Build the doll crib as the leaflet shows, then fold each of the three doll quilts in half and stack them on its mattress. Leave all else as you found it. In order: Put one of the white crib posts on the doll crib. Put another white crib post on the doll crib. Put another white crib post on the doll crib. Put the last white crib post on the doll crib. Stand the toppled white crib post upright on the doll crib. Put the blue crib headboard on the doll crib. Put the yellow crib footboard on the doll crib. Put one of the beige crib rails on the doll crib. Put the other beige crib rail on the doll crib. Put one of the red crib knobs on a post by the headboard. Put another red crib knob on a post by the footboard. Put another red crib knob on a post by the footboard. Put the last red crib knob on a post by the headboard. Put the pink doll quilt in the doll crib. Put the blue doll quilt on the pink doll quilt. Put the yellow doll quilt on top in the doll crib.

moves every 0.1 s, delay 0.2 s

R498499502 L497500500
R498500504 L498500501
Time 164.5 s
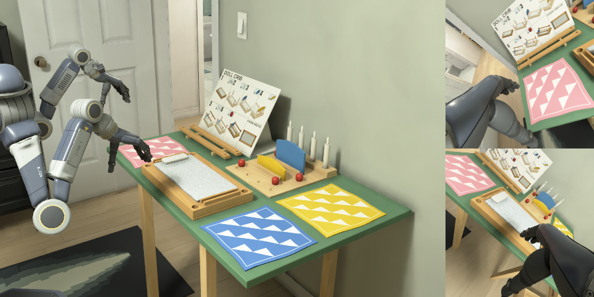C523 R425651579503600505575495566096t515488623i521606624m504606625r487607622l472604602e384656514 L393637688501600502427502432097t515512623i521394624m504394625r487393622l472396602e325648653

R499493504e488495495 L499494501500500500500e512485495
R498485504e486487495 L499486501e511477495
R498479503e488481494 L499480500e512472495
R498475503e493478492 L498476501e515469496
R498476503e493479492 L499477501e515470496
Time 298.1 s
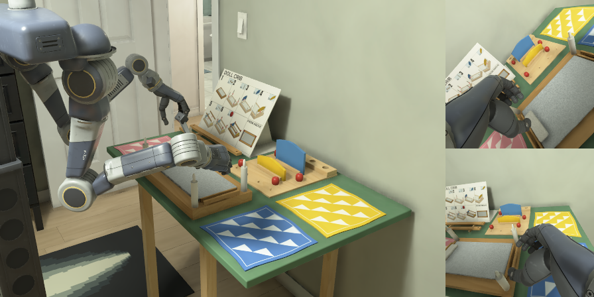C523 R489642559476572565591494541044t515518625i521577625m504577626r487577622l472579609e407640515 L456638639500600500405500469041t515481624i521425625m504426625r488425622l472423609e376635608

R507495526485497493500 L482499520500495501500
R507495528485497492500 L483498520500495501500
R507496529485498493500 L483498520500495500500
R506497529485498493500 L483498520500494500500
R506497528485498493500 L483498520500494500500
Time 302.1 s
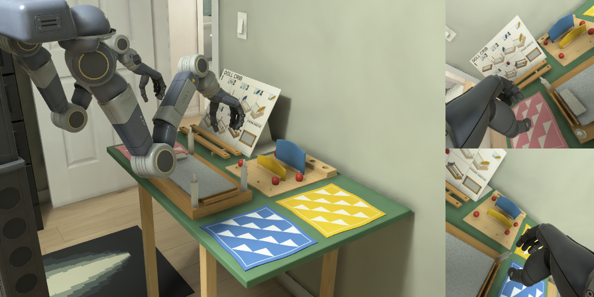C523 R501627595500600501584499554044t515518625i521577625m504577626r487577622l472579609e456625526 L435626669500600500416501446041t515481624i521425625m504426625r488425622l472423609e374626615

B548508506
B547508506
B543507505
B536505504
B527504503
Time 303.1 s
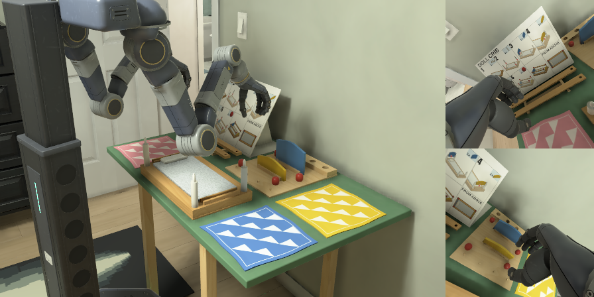C523 R524628631500600500583500556044t515518625i521577625m504577626r487577622l472579609e479625559 L456627702500600500417500444041t515481624i521425625m504426625r488425622l472423609e395626645

R502501502500500500500
hold
hold
hold
hold
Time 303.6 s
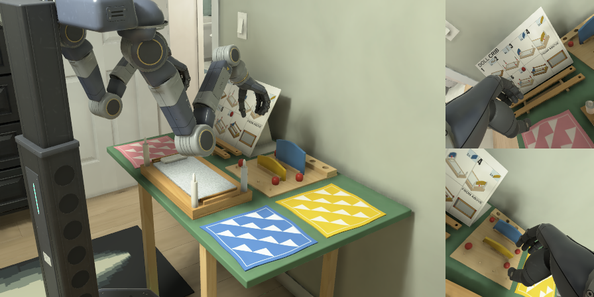C523 R524627630500600500583500556044t515518625i521577625m504577626r487577622l472579609e479625559 L456627702500600500417500444041t515481624i521425625m504426625r488425622l472423609e395626645

hold
R504503502t500501500m500499500r500497500l500497500
R510506506t500506499i500497500m500498499
R515509509t500502500m500497500
R519512511t500504500m500498500
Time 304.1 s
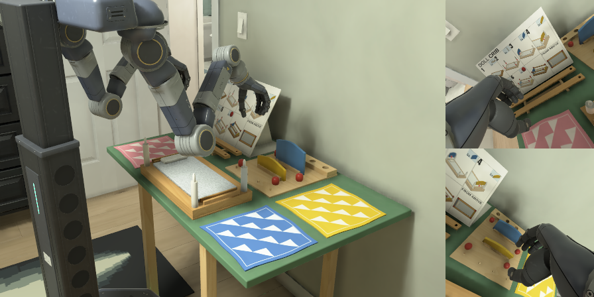C523 R524628630500600500583500556044t515518625i521577625m504577626r487576622l472578609e479625559 L455626701500600500417500444041t515481624i521425625m504426625r488425622l472423609e395626645

R524515514500501500500t500499500m500498500
R527517517
R529518518
R530518518501501499500
R529518518
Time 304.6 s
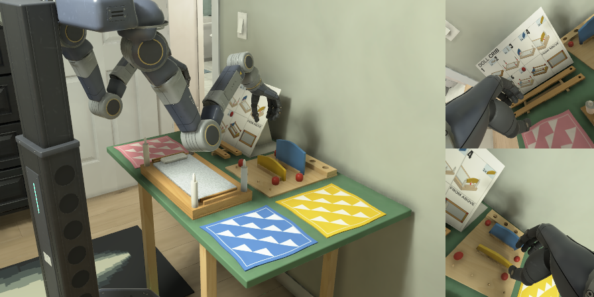C523 R536635638499600500583501555037t515521624i521574625m504573625r487574622l472576609e484622562 L455626701500600500417500444041t515481624i521425625m504426625r488425622l472423609e395626645

R528519517
R528520517500501500500
R527521516
R524526514
R519530512501501499500
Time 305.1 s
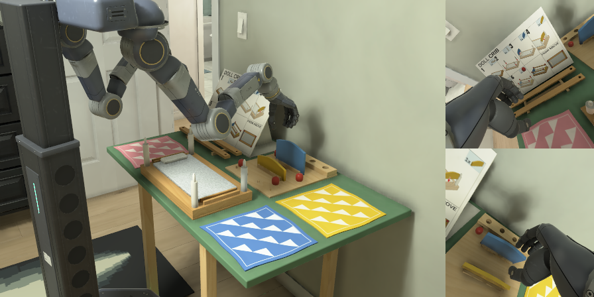C523 R553647648499600500584501554038t515520624i521574625m504573625r487574622l472576609e491615569 L455626701500600500417500444041t515481624i521425625m504426625r488425622l472423609e395626645

R513532508
R508531504
R504526502
R500521500
R499513499
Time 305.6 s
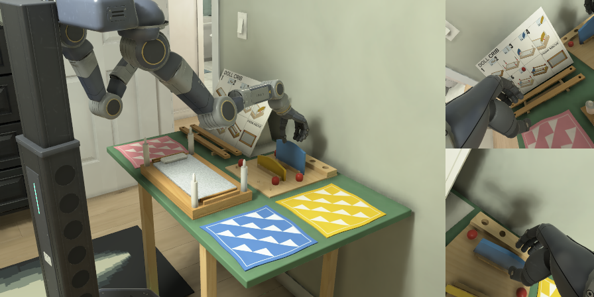C523 R563663654499600500585501553038t515520624i521574625m504573625r487574622l472576609e495609576 L455626702500600500417500444041t515481624i521425625m504426625r488425622l472423609e395626645

R499507499
hold
hold
R499499499
hold
